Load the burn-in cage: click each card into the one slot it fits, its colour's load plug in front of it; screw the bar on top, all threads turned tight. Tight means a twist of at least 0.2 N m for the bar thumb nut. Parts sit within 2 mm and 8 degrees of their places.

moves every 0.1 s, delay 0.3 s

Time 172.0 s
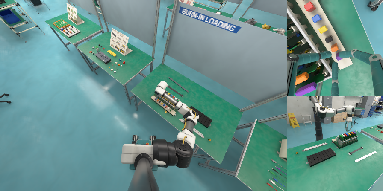C562 R544766387500600506402499518022t500483699i515509698m485509699e600706311

R499482498e507481506
hold
R499497499
hold
hold
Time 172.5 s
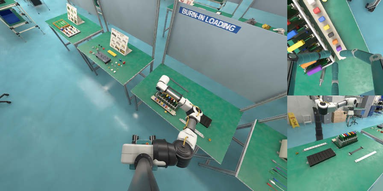C562 R544751387500600505402499518024t500482699i516509699m484509699e603697315

hold
B504494506
B510484517
B517471529
B523461540
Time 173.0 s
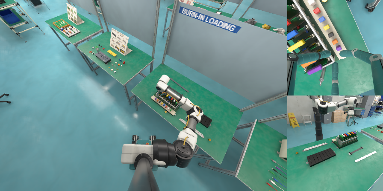C562 R544751387500600505402499518024t500482699i516509699m484509699e604697316

B528452548
B532448553
B534446556
B533448555
B531452551
